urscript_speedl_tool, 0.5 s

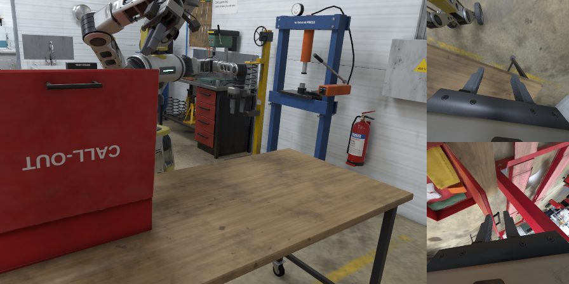R -159 29 894, -26 75 -61, 62 -35 -70, 25. L 141 348 1771, 0 100 0, 73 0 69, 59. Base. Camera 573, 1 28 96, 100 -5 0

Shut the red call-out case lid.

speedl(in_tool([-0.099, 0.027, 0.119, 0.26, -0.19, -0.10]), a=5) # right
rq_move(198) # right
speedl(in_tool([0.000, 0.000, 0.000, 0.00, 0.00, 0.00]), a=5) # left
rq_move(118) # left
set_base([0.000, 0.000, 0.000])
